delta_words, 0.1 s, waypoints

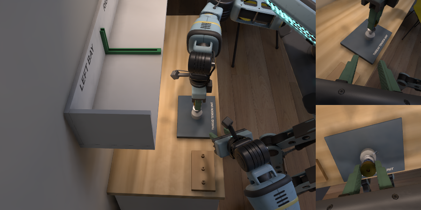R 93 928 733, 0 100 1, 7 -1 100, 29. L 150 889 570, -27 62 74, 94 1 33, 42. Base. Camera 1020, -5 78 62, 100 6 0

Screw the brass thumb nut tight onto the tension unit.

R left 1 away 2 cw 2 close 29 L away 1 tipaway 0 B500500500
